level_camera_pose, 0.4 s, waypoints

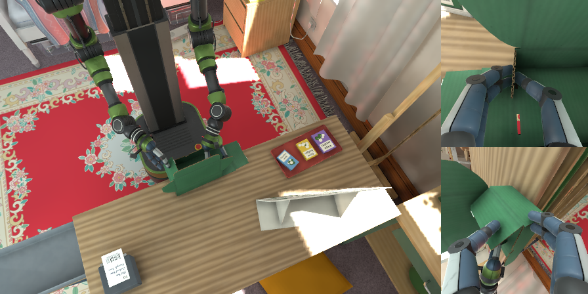R -218 1260 504, 57 62 -54, -52 78 34, 47, tips 0 -32 145, 12 30 146, -12 34 146. L 11 1303 515, 28 63 -73, -94 3 -33, 0, tips 0 5 144, 12 -8 146, -12 -8 147. Base. Camera 2198, 1 91 42, 100 -1 0
R445815376557562446448578534047t500500500i500500500m500500500 L503826379528563427406503467000t500500500i500500500m500500500 B500500500

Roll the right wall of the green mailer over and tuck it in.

R448816376561571465441571539042t500503500i500499500m500497500 L503828379527564428406503467000t500478488i500520491m500519490
